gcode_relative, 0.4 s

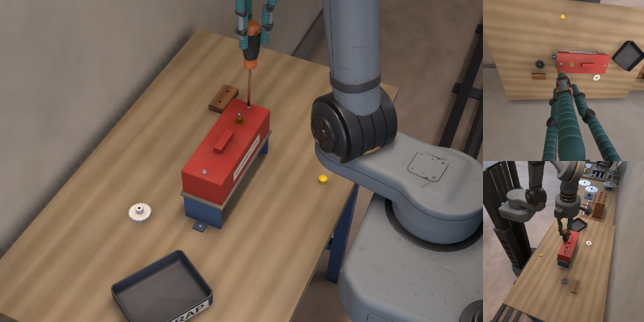R 465 -207 316, 1 0 -100, -71 71 0, 31. Base. Camera 70 694 1059, 28 -61 -74, -91 -42 0

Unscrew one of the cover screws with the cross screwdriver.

G91 G1 X0.0 Y2.3 Z-3.3 A0.0 B0.3 C-43.2 S19.7
